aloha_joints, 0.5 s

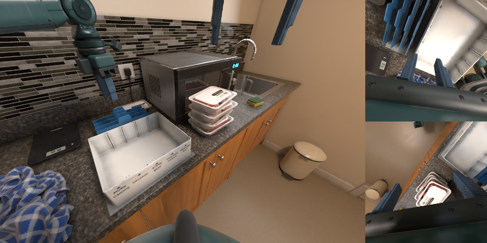R joints 158 15 -129 71 -27 104 -140, 401 -114 1315, 0 0 -100, 0 100 0, 110. L joints 133 40 -119 83 122 -96 2, 488 252 1155, 0 -1 -100, -57 -82 1, 37. Torso joints 381. Base. Head 1 37. Camera 116 2 1324, 80 2 -60, 2 -100 0
[2.328, 0.698, -2.071, 1.442, 2.123, -1.671, 0.027, 0.33, 2.756, 0.256, -2.253, 1.239, -0.470, 1.813, -2.439, 1.00, 0.381, 0.000, 0.000, 0.000, 0.023, 0.638]

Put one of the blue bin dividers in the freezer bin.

[2.126, 0.647, -2.085, 1.291, 2.036, -1.541, -0.325, 0.18, 2.757, 0.257, -2.253, 1.240, -0.470, 1.813, -2.439, 1.00, 0.381, 0.000, 0.000, 0.000, 0.022, 0.636]
